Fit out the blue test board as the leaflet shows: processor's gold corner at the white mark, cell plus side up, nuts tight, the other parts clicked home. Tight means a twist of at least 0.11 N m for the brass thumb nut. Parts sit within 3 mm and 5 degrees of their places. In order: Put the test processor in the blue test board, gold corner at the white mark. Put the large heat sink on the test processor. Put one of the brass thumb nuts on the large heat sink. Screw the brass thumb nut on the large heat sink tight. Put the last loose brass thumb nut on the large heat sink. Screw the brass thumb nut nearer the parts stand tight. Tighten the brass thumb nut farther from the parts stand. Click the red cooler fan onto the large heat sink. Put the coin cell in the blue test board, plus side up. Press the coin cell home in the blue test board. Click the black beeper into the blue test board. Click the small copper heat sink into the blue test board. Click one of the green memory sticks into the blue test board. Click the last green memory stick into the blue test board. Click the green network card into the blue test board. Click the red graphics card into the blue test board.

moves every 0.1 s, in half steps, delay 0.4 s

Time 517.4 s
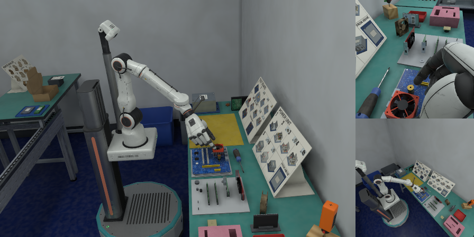C527 R528734630558581498497500400049t521518677i521614678m509562605r486557594l470556584e407633698

hold
Rt500498500i500503501
Rt500490502i500513502
Rt500478501i500524500
Rt500473499i501523499
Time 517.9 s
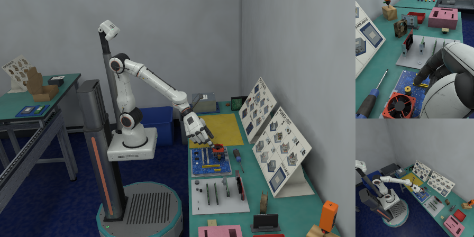C527 R527732630558582498497500400049t521518677i521614678m509562605r486557594l469555585e403633699

Rt500478497i501519497
hold
hold
hold
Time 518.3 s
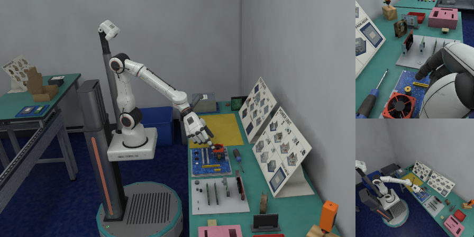C527 R527732630558582498497500400077t521501678i521635679m509562605r486557594l469555585e403633699

hold
hold
hold
hold
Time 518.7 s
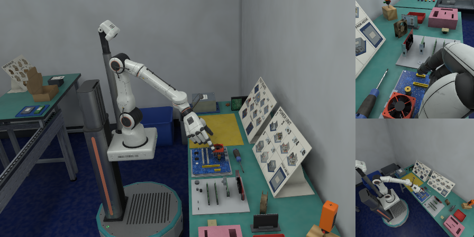C527 R527732630558582498497500400099t521485675i522646677m509562605r486557594l469555585e403633699

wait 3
R502498498t500503501i500499500
R511498485502500498500t500511501i499493501
R521498467503502495500t500516501i499489500
R535496443504506491500t500513500i500493499
R544492421505508487500t500512500i500495498
R541488405507512486500t500513500i500493499
R533482399510514490500t500514500i500488500
